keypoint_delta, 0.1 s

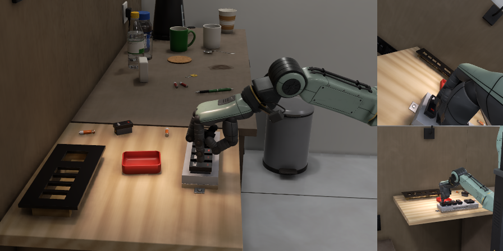R 40 551 1077, -26 97 2, -96 -26 7, 0, tips 27 53 97, 23 58 149, 7 52 90, -14 49 80. Base. Camera 625, 1 40 91, 100 -2 0

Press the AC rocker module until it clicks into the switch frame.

R503514501t500500500i500500500m500500500r500500500 B500500500
